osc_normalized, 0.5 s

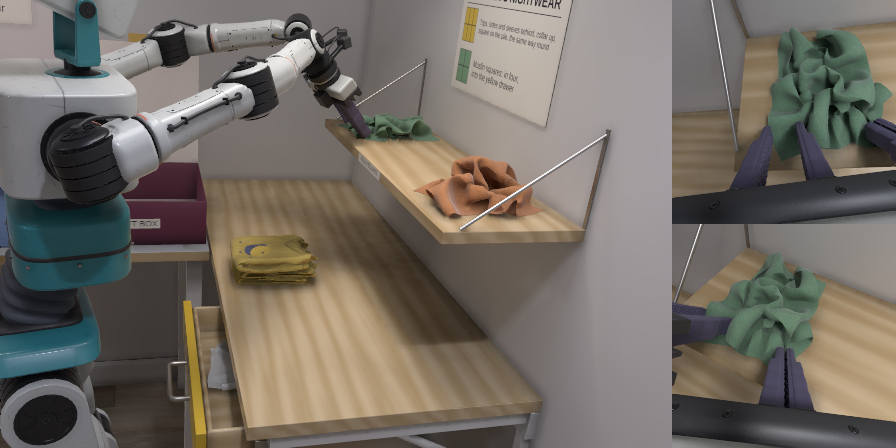R 705 104 1158, 67 8 -74, 11 -99 -1, 2. L 736 224 1158, 59 -7 -81, -14 -99 -2, 34. Base. Camera -83 -1183 1504, 46 81 -36, 88 -46 9

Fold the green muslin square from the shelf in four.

[0.000, 0.000, 0.000, 0.000, 0.000, 0.000, 0.93, -0.006, -0.023, -0.004, 0.003, 0.004, 0.001, 0.63, 0.000, 0.000, 0.000]
